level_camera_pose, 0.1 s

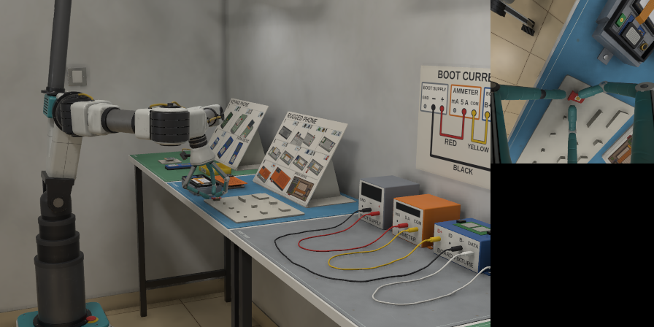R -103 518 1997, 23 97 10, 88 -26 39, 25, tips 0 -18 167, 16 9 167, -16 10 167. Base. Camera 518, 0 19 98, 100 0 0
R474629749523597510588474539025t500500500i500500500m500500500 B500500500

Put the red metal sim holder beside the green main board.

R474632749524597510588474539025i500501500m500501501
